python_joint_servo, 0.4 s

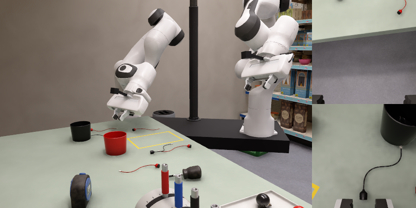R joints -62 -46 85 162 -42 -8 -76, 487 -246 921, 66 -35 -67, -46 -89 0, 22. L joints 11 -19 -4 149 52 25 85, 545 292 1065, 47 -41 -78, -81 -56 -19, 80. Camera 1581 180 1223, -95 -23 -21, -23 97 -3
right.servo_j([-1.079, -0.805, 1.480, 2.820, -0.736, -0.138, -1.322])
right.gripper.move(0.022)
left.servo_j([0.199, -0.331, -0.076, 2.605, 0.900, 0.435, 1.482])
left.gripper.move(0.080)

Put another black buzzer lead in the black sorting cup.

right.servo_j([-1.375, -0.981, 1.722, 2.726, -0.680, -0.339, -1.268])
left.servo_j([0.199, -0.331, -0.076, 2.604, 0.899, 0.437, 1.482])
